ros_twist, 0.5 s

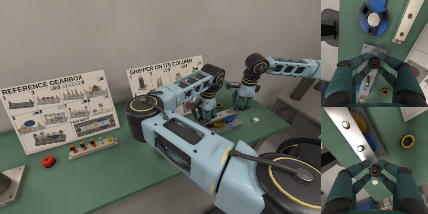R 439 -147 104, 0 0 -100, 87 -50 0, 15, tips 19 -16 131, 19 16 131, -19 16 131, -19 -16 131. L 440 65 104, 1 0 -100, 96 27 0, 15, tips 18 16 131, 19 -16 131, -19 -16 131, -19 16 131. Base. Camera 71 406 588, 70 -27 -66, -38 -93 -3

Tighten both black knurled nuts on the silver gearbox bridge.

right_twist: {linear: {x: 0.001, y: -0.001, z: 0.000}, angular: {x: 0.00, y: 0.00, z: 2.04}}
right_gripper: {position: 0.005}
right_thumb: {thumb_x: 0.000, thumb_y: 0.011, thumb_z: 0.000}
right_index: {index_x: 0.000, index_y: -0.010, index_z: 0.000}
right_middle: {middle_x: 0.000, middle_y: -0.010, middle_z: 0.000}
right_ring: {ring_x: 0.000, ring_y: 0.011, ring_z: 0.000}
left_twist: {linear: {x: 0.000, y: 0.000, z: 0.000}, angular: {x: -0.01, y: 0.00, z: 2.04}}
left_gripper: {position: 0.007}
left_thumb: {thumb_x: 0.000, thumb_y: -0.009, thumb_z: 0.000}
left_index: {index_x: 0.000, index_y: 0.009, index_z: 0.000}
left_middle: {middle_x: 0.000, middle_y: 0.011, middle_z: -0.001}
left_ring: {ring_x: 0.000, ring_y: -0.010, ring_z: 0.000}
cmd_vel: {linear: {x: 0.000, y: 0.000}, angular: {z: 0.000}}
